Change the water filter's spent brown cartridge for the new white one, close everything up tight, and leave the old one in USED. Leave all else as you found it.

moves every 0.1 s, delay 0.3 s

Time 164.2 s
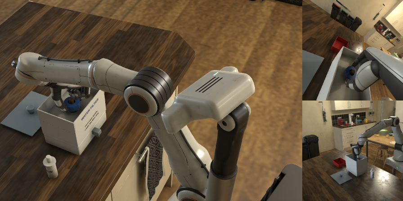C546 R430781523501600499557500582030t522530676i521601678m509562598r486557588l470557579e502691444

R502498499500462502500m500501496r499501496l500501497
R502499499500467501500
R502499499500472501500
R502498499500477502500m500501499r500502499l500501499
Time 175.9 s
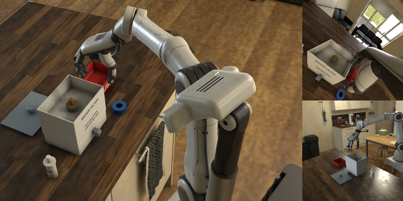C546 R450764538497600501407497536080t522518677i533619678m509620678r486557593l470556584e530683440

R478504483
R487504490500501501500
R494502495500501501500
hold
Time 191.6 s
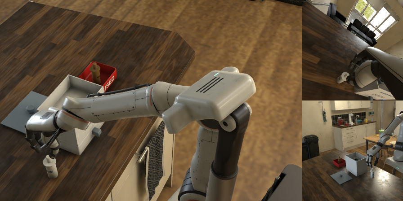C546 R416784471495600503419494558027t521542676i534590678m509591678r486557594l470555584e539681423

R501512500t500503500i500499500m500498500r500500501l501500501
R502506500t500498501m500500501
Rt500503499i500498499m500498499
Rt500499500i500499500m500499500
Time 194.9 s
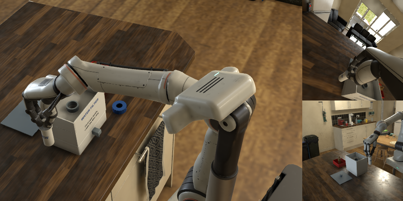C546 R418754480494600504415493552004t522554677i534577677m509580679r486561579l469560572e545681420

R515488548500498500500
R516494549501497500500
R515498545
R513502538501498500500
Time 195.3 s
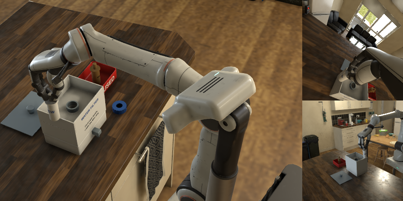C546 R423743497494600503413494549004t522554677i534577678m509580679r486561579l469560572e540681422

R510504529
R507512518
R505519510501499500500
R502521503
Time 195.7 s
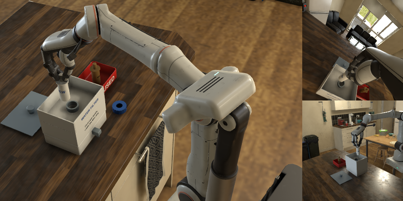C546 R428741517494600502411493545004t522554677i534577677m509580679r486561579l469560572e533681428

R501518501
R501511499
R501504499
R501500499
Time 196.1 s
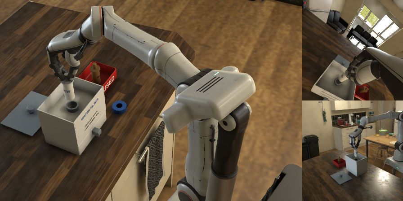C546 R430749522494600502410493543004t522554677i534577678m509580679r486561579l469560572e531682432

hold
hold
hold
hold
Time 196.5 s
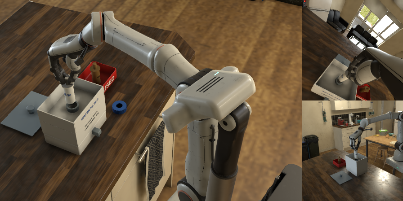C546 R430752522494600503410493544004t522554677i534577678m509580679r486561579l469560572e531682432

hold
R501499499
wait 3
R502504498502500499500
R503509496505500499500
R502510496t500519494i498493498
R501510498
R501509500
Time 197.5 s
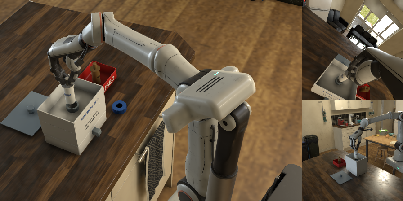C546 R430753522495600504410493543004t522554677i534577678m509580679r486561579l469560572e532682431

R501508500
R501506500
R501507500
R501508500
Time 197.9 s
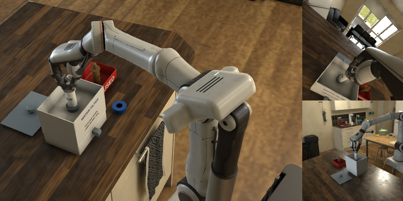C546 R430758522495600507410492543004t522554677i534577678m509580679r486561579l469560572e532681430

R501508499
R501507499
R501507499
hold
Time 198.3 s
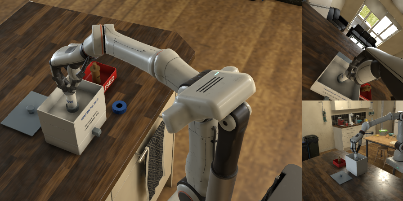C546 R430761522494600508410492543004t522554677i534577678m509580679r486561579l469560572e532681430

hold
R501511499
R501518499
R501523500
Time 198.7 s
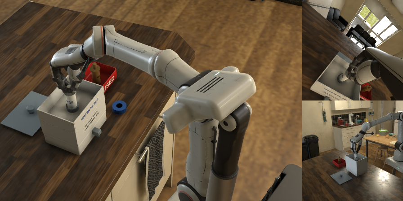C546 R430761522494600508410491543003t522554677i534577678m509580679r486561579l469560572e532681430

R501526500
R501528499
R501528499
R502527499
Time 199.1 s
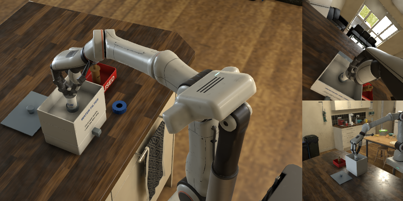C546 R430765522494600508410491543003t522554677i534577678m509580678r486561579l469560572e531682431

R501524499
R501521498
R501517498
R502516498t501519493i498492497
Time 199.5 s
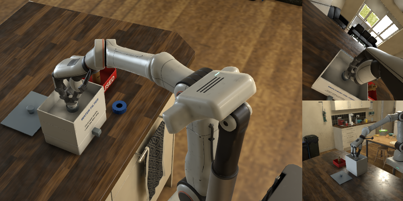C546 R430775522494600508410491543003t522554677i534577678m509580678r486561579l469560572e530682433

R502517498
R501517499
R501517499
hold
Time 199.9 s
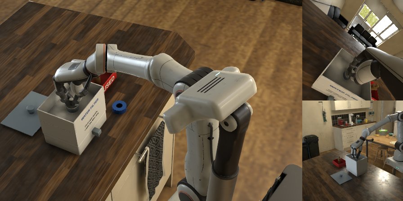C546 R430778522494599508410491543003t522554677i534577678m509580678r486561579l469560572e529682434

hold
R501510499
R501503499t501514496i498494498m500492497
R501501498t500505499i499498499m500497499
R501500498t500499500i500501500m500500499
Rt500499500i500501500m500501500
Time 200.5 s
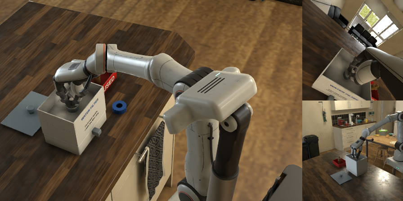C546 R430778522494599508410491543003t522555676i534577678m509580678r486561579l469560572e529682434

R501500499t500498500i500501500m500501500
Rt500498500i500502500m500502500
Rt500494499i500507499m500505499r500499502l500499502
Rt500491500i500513499m500509499r500496505l500500504
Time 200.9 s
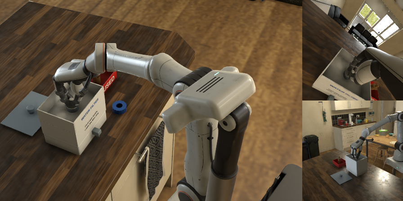C546 R431778522495600507410492543006t522553677i534579678m508582679r486561579l469560572e529682433

Rm500509499r500497508l500498505
Rt499495501i500506501m500504500r500499505l501497508
Ri500500501m500499500r500500503l501498505
Rr500500503l501500504
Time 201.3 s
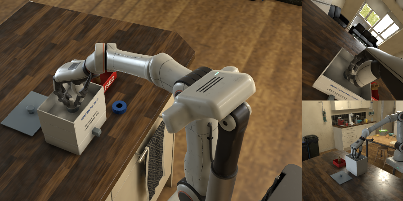C546 R431778522495600507410492543022t522546676i534588677m508589678r486558583l468559575e529682434

Rl501500502
Rr500500503l500500502
Rr500500503l500499502
R501498500r500500503
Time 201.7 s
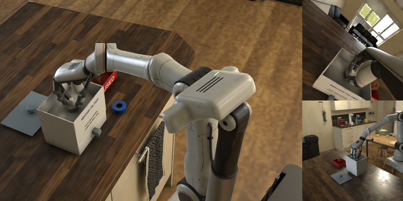C546 R431778522495600507410492543027t521543677i534591678m508590678r486557588l469557581e529682433

R501494500r500500503l501499501
R501488500499500500500l501499501
R500481500498500500500
R500476500497500500500
R501477500497500500500
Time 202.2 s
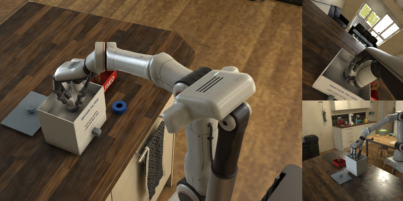C546 R431776522495600507410492543026t521543677i534590678m508590678r486557593l469556584e530682433

R501480500
R501487500499500500500
R501494500499500500500
hold
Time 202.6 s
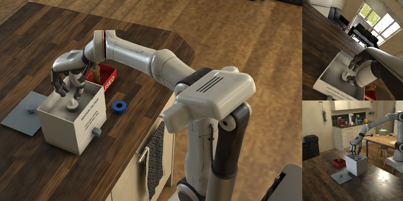C546 R431768522495600504410494543026t521543677i534590678m508590678r486557593l470555585e530682433

hold
hold
hold
Rt500498500i500503501m500499500
Rt500486502i499517503m499491494
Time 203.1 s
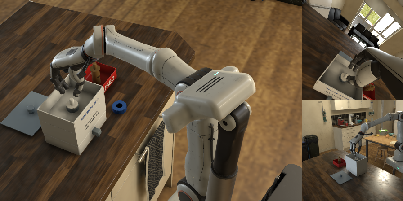C546 R431764522495600502410494544026t521543677i534590678m508590678r486557593l470555585e530682432

Rt500466503i495537503m499474467
Rt501454501i491548499m500475445
Rt501456496i492539495m501486443
Rt500473495i492522495m501499464
Rm501499484
Rm501498493
